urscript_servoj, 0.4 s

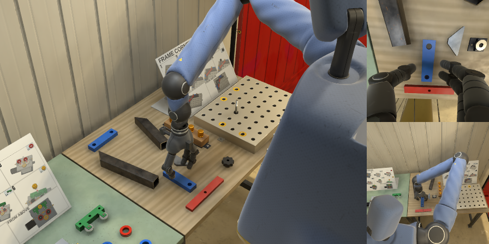R joints 98 26 -123 123 -61 -10 -86, 562 -77 69, 0 1 -100, -1 -100 -1, 55, tips 0 -40 176, 15 38 178, -15 38 178. Torso joints 822. Base. Camera -215 821 1238, 50 -60 -63, -76 -64 0
servoj([1.7036, 0.4471, -2.1414, 2.1504, -1.0655, -0.1774, -1.5048])
rq_move(162)
set_thumb([0.000, -0.040, 0.176])
set_index([0.015, 0.038, 0.178])
set_middle([-0.015, 0.038, 0.178])
set_torso([0.822])
set_base([0.000, 0.000, 0.0000])

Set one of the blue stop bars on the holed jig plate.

servoj([1.6965, 0.4473, -2.1443, 2.1461, -1.0623, -0.1839, -1.5093])
rq_move(161)
set_index([0.015, 0.039, 0.178])
set_middle([-0.015, 0.039, 0.178])
set_base([0.000, 0.000, -0.0004])
